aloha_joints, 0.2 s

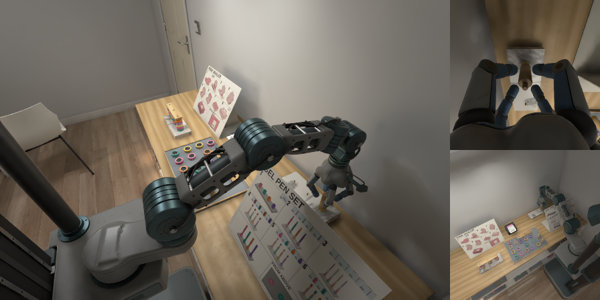R joints 13 -8 56 54 0 69 -140, 740 -89 106, 1 0 -100, -70 71 -1, 45, tips 0 -32 157, 33 0 157, 0 32 157, -32 0 157. Torso joints 581. Base. Camera 217 -404 757, 31 71 -64, 89 -45 -5
[0.234, -0.138, 0.971, 0.949, 0.002, 1.212, -2.451, 0.28, 0.000, -0.032, 0.157, 0.033, 0.000, 0.157, 0.000, 0.032, 0.157, -0.032, 0.000, 0.157, 0.581, 0.000, 0.000, 0.000]

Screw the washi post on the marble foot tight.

[0.231, -0.134, 0.974, 0.932, 0.005, 1.230, -2.450, 0.15, 0.000, -0.021, 0.157, 0.020, 0.000, 0.157, 0.000, 0.021, 0.157, -0.021, 0.000, 0.157, 0.581, 0.000, 0.000, -0.001]
